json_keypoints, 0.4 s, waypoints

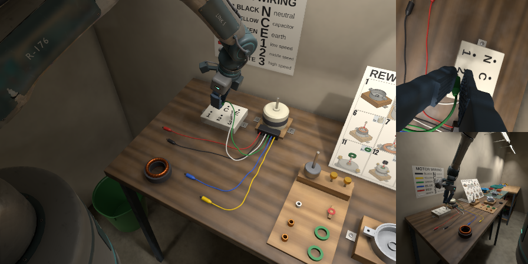R 683 57 939, 2 29 -96, 98 16 6, 9. Camera 126 -402 1557, 48 50 -72, 65 -75 -8
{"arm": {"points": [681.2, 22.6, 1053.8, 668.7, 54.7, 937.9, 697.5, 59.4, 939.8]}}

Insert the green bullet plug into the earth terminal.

{"arm": {"points": [747.3, 65.5, 1041.9, 748.5, 52.0, 922.2, 768.2, 55.3, 923.7]}}
